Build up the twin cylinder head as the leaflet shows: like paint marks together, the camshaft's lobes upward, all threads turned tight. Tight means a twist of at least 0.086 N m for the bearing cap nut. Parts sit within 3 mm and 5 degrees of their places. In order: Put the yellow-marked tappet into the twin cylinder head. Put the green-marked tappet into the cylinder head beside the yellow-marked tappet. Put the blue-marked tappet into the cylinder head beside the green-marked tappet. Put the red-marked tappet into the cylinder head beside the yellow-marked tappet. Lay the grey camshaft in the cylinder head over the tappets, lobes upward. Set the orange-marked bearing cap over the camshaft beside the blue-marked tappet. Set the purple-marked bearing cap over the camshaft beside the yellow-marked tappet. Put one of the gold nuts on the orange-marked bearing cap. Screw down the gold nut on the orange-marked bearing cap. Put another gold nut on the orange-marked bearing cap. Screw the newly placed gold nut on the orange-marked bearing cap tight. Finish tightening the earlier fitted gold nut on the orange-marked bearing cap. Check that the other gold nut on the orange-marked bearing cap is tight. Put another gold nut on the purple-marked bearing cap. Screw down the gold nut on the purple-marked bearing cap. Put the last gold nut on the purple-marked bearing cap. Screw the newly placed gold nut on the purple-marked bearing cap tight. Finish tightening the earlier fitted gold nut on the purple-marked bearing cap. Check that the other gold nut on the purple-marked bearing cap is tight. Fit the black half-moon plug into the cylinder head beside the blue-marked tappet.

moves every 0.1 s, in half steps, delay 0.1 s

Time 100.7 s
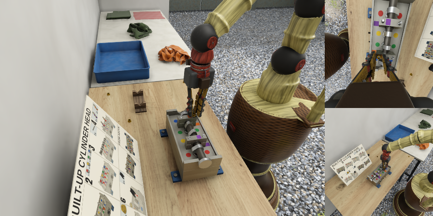C539 R533626398500600500409500458020e610498438

R501496502500398500500
R502498503501412502480
R502498503498444501500
R502498503498478501500
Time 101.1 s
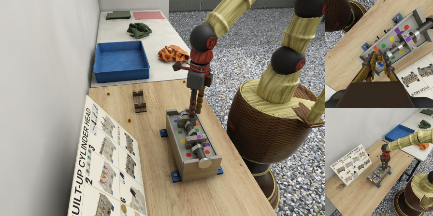C539 R533626398500600500461500408020e610498437

R501496502500496500500
hold
R502496503500500500500
hold
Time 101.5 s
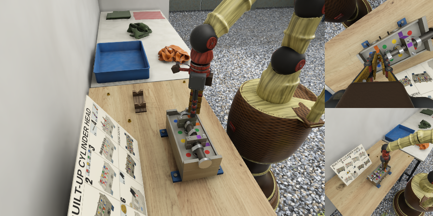C539 R533626398500600500471500404013e610498437

hold
hold
R502496503500536500500
R504496505500572500500
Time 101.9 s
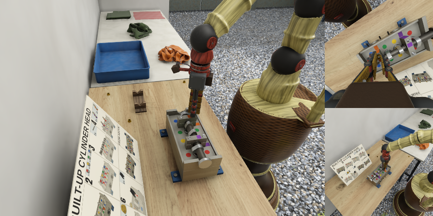C539 R533626398500600500469500405012e610498437

R504496505500596500500
R504496505500608500500
R504496505499612498500
R504496505499612498500
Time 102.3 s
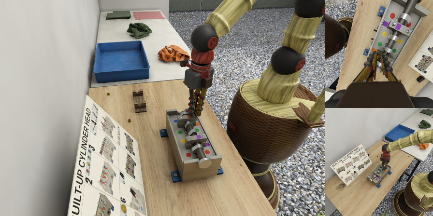C539 R533626398500600500414499449012e610498438

R504496505500614500500
R505496504500614500500
R505496504499614498500
R505496504499614498500
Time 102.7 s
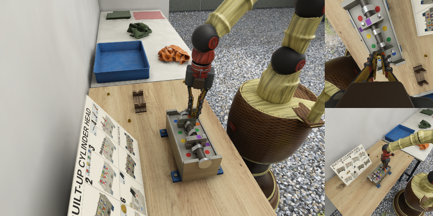C539 R533626398499600500404499530012e611498438

R505496504499614498500
R505496504500614500500
R504496502499614498500
R504496502499612498500
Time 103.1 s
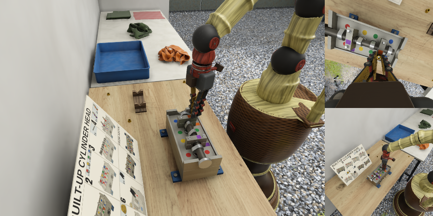C539 R533627398499600500458499591012e611498438

R504496502499612498500
R504496502500614500500
R504496502499614498500
R504496502499614498500
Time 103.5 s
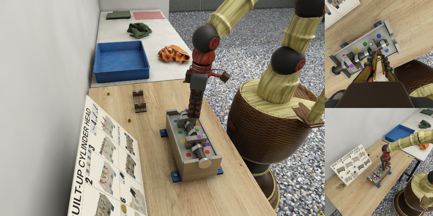C539 R533627398499600500538500592012e611498438

R504496502499614498500
R502496503500614500500
R502496503500614500500
R502496503499612498500
